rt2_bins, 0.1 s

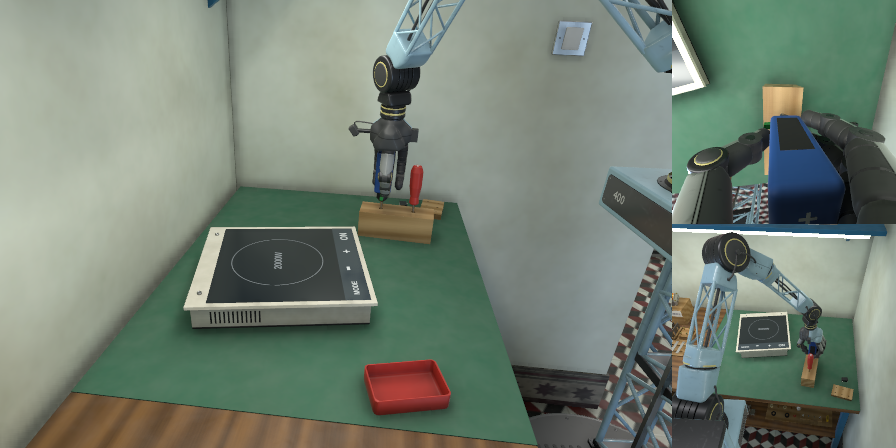R 564 -385 141, -1 -9 -100, -18 -98 9, 36, tips 0 -27 174, 30 30 178, 0 32 178, -30 14 174. Base. Camera 685 741 557, 0 -90 -43, -100 -2 4

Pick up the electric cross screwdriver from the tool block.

0 128 128 141 128 128 128 220 128 128 128 128 128 128 128 128 128 128 128 128 128 128 128
